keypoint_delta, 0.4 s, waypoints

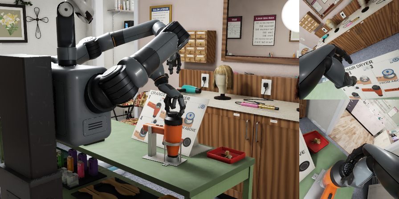R 110 322 1446, -1 100 -1, 77 0 -63, 45, tips 17 16 123, 26 76 125, 6 78 124, -14 43 56. L 123 155 1664, 0 100 0, -49 0 -87, 23, tips 17 -19 123, 26 -74 125, 6 -44 75, -13 -40 67. Base. Camera 1373, 0 18 98, 100 0 0

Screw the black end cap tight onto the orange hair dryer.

R500500501510501492490501508t500499500i500501500m500501500r500500500 L500500501498501495503501503t500500500i500500500m500500500r500500499
